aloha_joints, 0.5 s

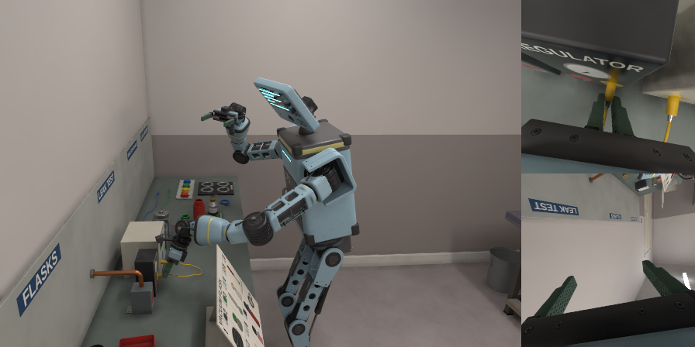R joints 72 42 -13 128 -100 65 10, 421 -146 1397, 58 81 -7, -81 57 -11, 110. L joints 73 25 -75 63 45 -64 38, 642 231 858, 43 9 -90, -5 -99 -13, 13. Torso joints 504. Base. Camera 510 1681 1776, -16 -93 -32, -99 16 2
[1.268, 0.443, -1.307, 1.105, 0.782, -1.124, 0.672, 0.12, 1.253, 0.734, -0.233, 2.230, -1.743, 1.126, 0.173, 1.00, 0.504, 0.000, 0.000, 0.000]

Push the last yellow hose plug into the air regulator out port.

[1.268, 0.428, -1.305, 1.073, 0.761, -1.085, 0.666, 0.00, 1.247, 0.732, -0.236, 2.221, -1.742, 1.122, 0.163, 1.00, 0.505, 0.000, 0.000, 0.000]
